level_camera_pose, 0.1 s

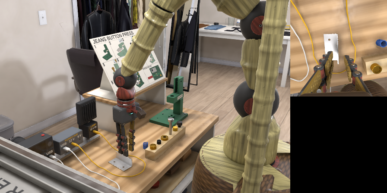R -69 595 1008, 0 100 0, 68 0 73, 28. Base. Camera 668, 0 36 93, 100 0 0
R483649502500600500568500573028 B500500500

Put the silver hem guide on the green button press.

R482654502500600500569500573028
